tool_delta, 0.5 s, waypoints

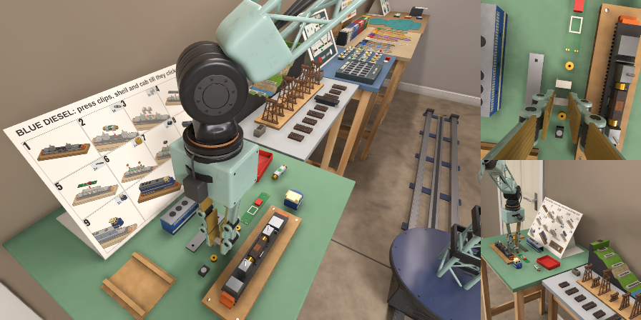R -37 470 327, 0 100 0, 84 0 -54, 24. Camera 505, 1 62 78, 100 -1 0

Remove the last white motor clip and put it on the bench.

R500500501500500500513
